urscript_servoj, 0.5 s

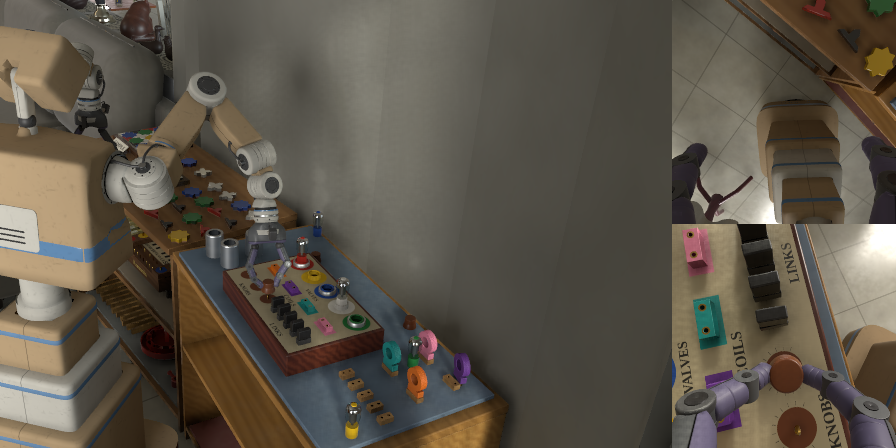R joints 121 0 116 130 32 16 24, 148 -527 120, -36 -18 -92, -45 89 0, 20, tips 0 -17 146, 0 20 146. L joints 132 -3 -113 80 -73 42 -99, 404 69 255, 0 0 -100, 0 -100 0, 126, tips 0 75 146, 0 -74 147. Torso joints 396. Base. Camera -1322 -980 1079, 87 18 -46, 23 -97 6
servoj([2.1045, -0.0061, 2.0165, 2.2683, 0.5651, 0.2860, 0.4124]) # right
rq_move(215) # right
set_thumb([0.000, -0.017, 0.146]) # right
set_index([0.000, 0.020, 0.146]) # right
servoj([2.3072, -0.0444, -1.9688, 1.3974, -1.2766, 0.7391, -1.7274]) # left
rq_move(0) # left
set_thumb([0.000, 0.075, 0.146]) # left
set_index([0.000, -0.074, 0.147]) # left
set_torso([0.396])
set_base([0.000, 0.000, 0.0000])

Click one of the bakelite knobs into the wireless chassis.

servoj([2.0617, 0.0227, 2.0478, 2.2516, 0.5709, 0.2396, 0.4324]) # right
rq_move(245) # right
set_thumb([0.000, 0.012, 0.130]) # right
set_index([0.000, -0.023, 0.121]) # right
set_base([0.000, 0.000, -0.0003])
